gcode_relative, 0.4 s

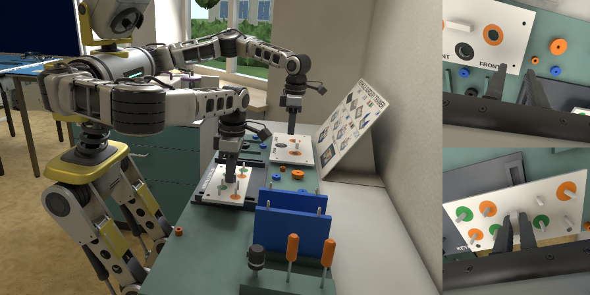R 420 -102 96, 0 -1 -100, 4 -100 1, 11. L 559 195 143, 0 0 -100, 3 -100 0, 30. Base. Camera 567 -849 496, -21 90 -39, 97 24 2

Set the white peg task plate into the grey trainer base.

T1 G91 G1 X-6.0 Y83.1 Z-0.1 A0.2 B0.1 C-0.6 S0.2
